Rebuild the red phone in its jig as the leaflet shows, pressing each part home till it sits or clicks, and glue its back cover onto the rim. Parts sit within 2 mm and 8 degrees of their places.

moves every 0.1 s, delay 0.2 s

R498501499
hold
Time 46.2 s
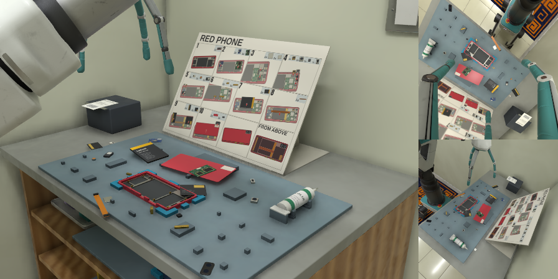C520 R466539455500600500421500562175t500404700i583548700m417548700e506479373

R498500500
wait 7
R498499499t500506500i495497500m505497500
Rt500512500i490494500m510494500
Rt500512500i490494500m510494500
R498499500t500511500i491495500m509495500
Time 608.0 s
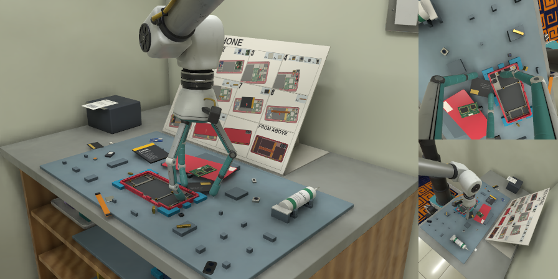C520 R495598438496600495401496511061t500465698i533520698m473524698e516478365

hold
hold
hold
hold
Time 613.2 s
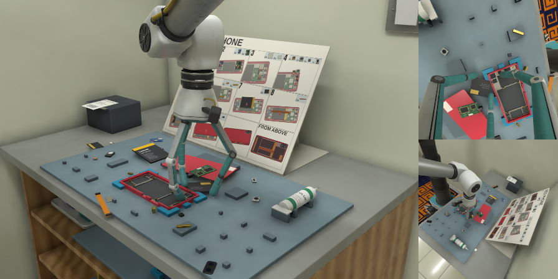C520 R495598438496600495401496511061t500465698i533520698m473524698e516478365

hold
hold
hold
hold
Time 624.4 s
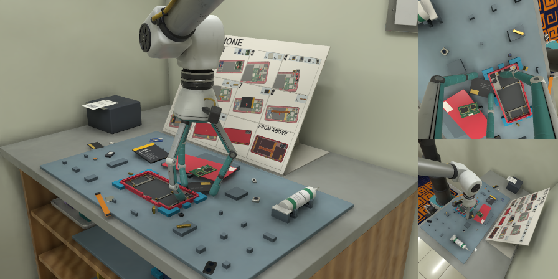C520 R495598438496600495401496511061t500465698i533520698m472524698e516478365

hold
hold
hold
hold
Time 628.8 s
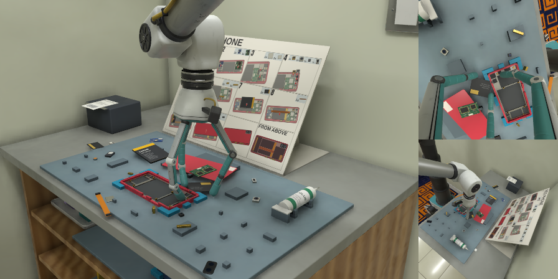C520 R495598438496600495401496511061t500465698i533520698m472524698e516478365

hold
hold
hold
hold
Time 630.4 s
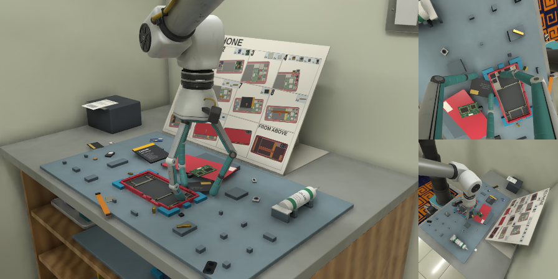C520 R495598438496600495401496511061t500465698i533520698m472524698e516478365

hold
hold
hold
hold
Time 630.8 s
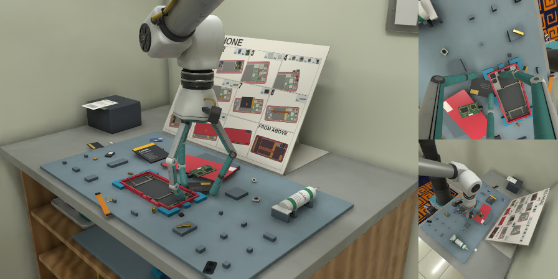C520 R495598438496600495401496511061t500465698i533520698m472524698e516478365

hold
hold
hold
hold
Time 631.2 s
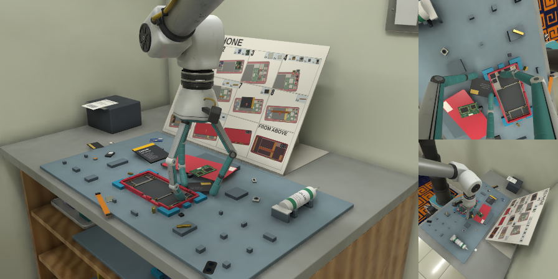C520 R495598438496600495401496511061t500465698i533520698m472524698e516478365

hold
hold
hold
hold
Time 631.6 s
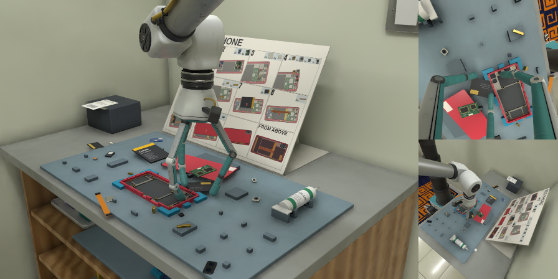C520 R495598438496600495401496511061t500465698i533520698m472524698e516478365

hold
hold
hold
hold
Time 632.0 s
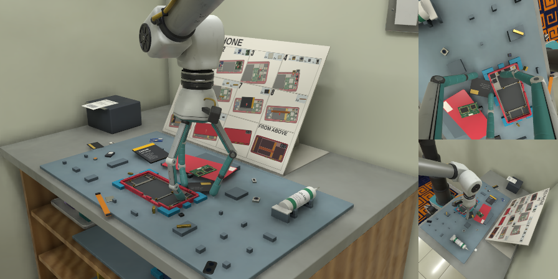C520 R495598438496600495401496511061t500465698i533520698m472524698e516478365

hold
hold
hold
hold
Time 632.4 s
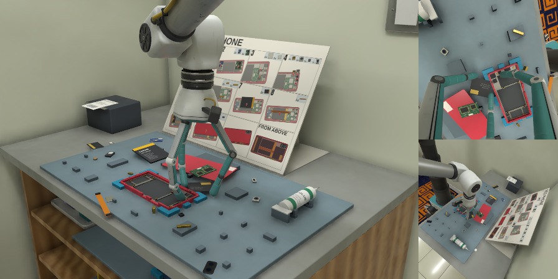C520 R495598438496600495401496511061t500465698i533520698m472524698e516478365

hold
hold
hold
hold
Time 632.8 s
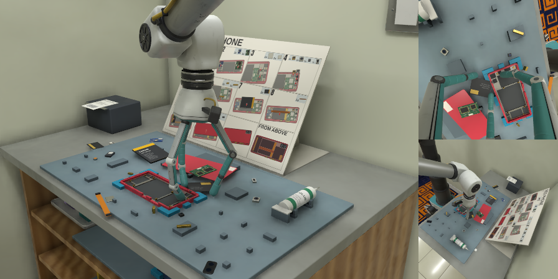C520 R495598438496600495401496511061t500465698i533520698m472524698e516478365

hold
hold
hold
hold
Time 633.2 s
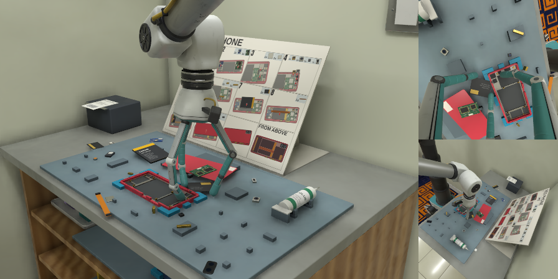C520 R495598438496600495401496511061t500465698i533520698m472524698e516478365

hold
hold
hold
hold
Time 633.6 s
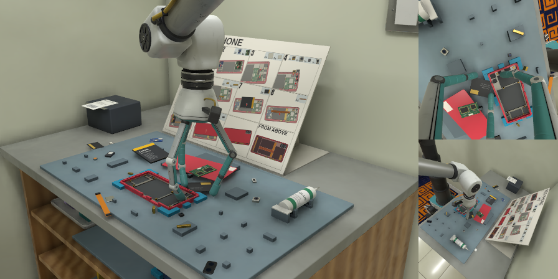C520 R495598438496600495401496511061t500465698i533520698m472524698e516478365

hold
hold
hold
hold
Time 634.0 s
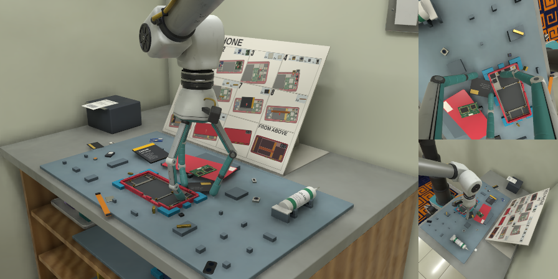C520 R495598438496600495401496511061t500465698i533520698m472524698e516478365

hold
hold
hold
hold
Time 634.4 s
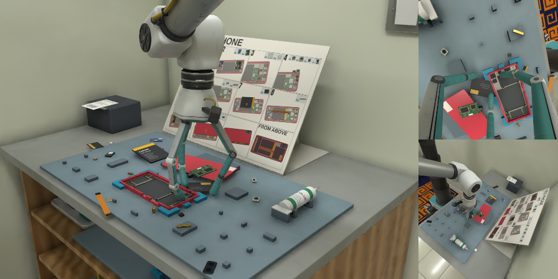C520 R495598438496600495401496511061t500465698i533520698m472524698e516478365

hold
hold
hold
hold
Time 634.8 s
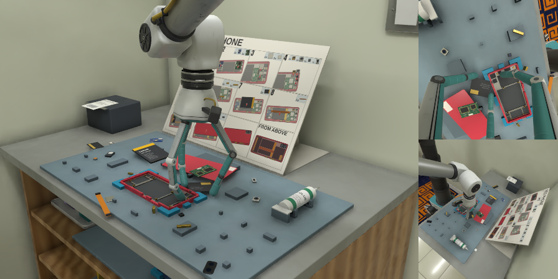C520 R495598438496600495401496511061t500465698i533520698m472524698e516478365

hold
hold
hold
hold
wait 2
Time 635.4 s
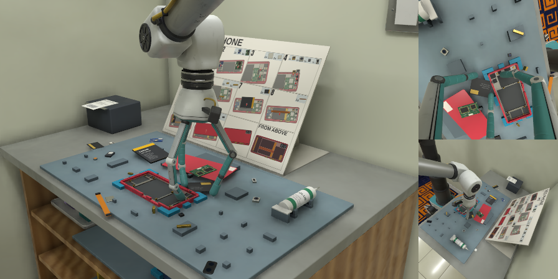C520 R495598438496600495401496511061t500465698i533520698m472524698e516478365

hold
hold
hold
hold
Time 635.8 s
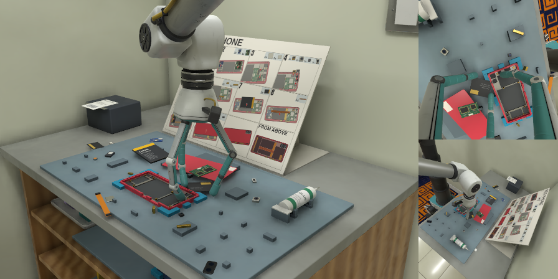C520 R495598438496600495401496511061t500465698i533520698m472524698e516478365

hold
hold
hold
hold
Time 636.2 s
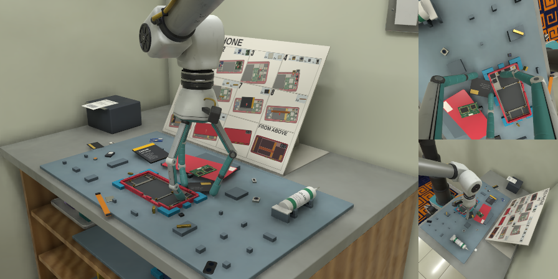C520 R495598438496600495401496511061t500465698i533520698m472524698e516478365

hold
hold
hold
hold
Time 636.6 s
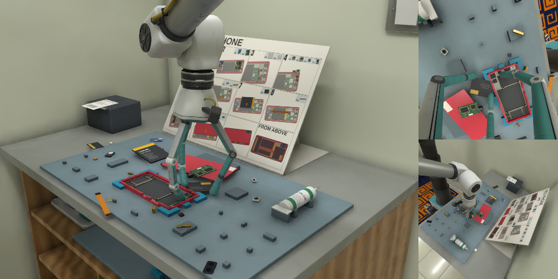C520 R495598438496600495401496511061t500465698i533520698m472524698e516478365

hold
hold
hold
hold
hold
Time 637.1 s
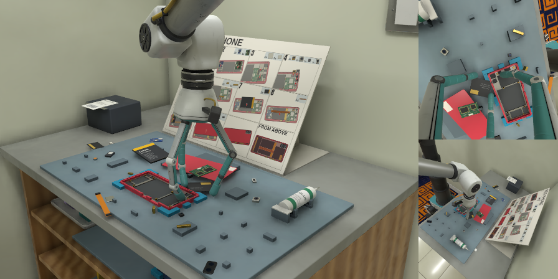C520 R495598438496600495401496511061t500465698i533520698m472524698e516478365

hold
hold
hold
hold
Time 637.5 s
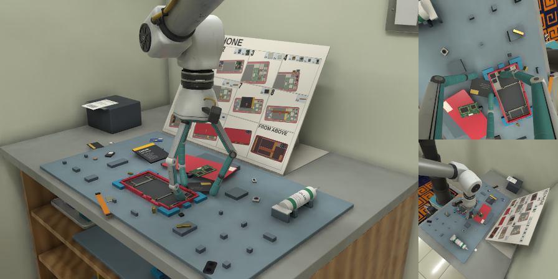C520 R495598438496600495401496511061t500465698i533520698m472524698e516478365

hold
hold
hold
hold
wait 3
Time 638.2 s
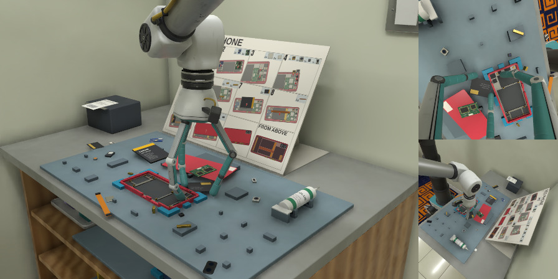C520 R495598438496600495401496511061t500465698i533520698m472524698e516478365

hold
hold
hold
hold
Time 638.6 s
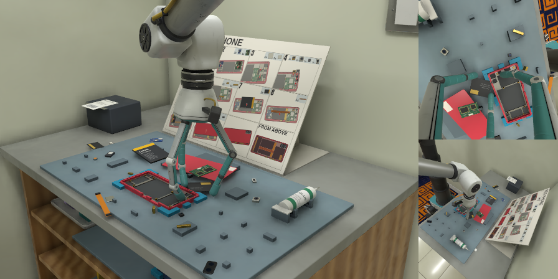C520 R495598438496600495401496511061t500465698i533520698m472524698e516478365

hold
hold
hold
hold
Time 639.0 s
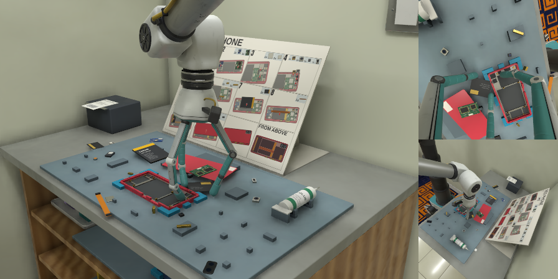C520 R495598438496600495401496511061t500465698i533520698m472524698e516478365

hold
hold
hold
hold
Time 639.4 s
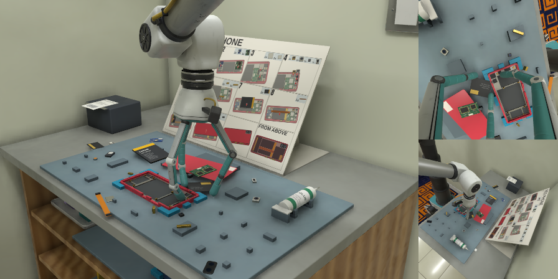C520 R495598438496600495401496511061t500465698i533520698m472524698e516478365

hold
hold
hold
hold
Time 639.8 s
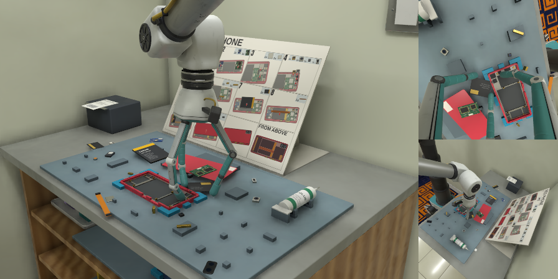C520 R495598438496600495401496511061t500465698i533520698m472524698e516478365

hold
hold
hold
hold
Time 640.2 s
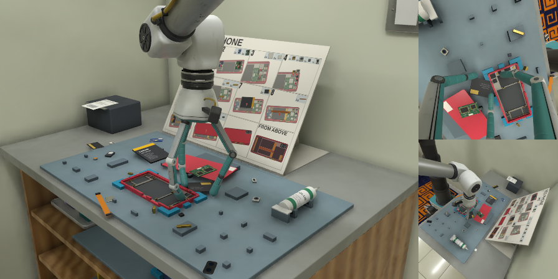C520 R495598438496600495401496511061t500465698i533520698m472524698e516478365

hold
hold
hold
hold
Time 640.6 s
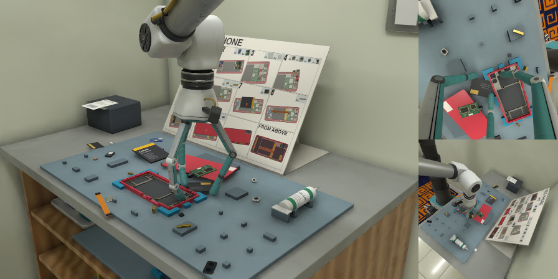C520 R495598438496600495401496511061t500465698i533520698m472524698e516478365

hold
hold
hold
hold
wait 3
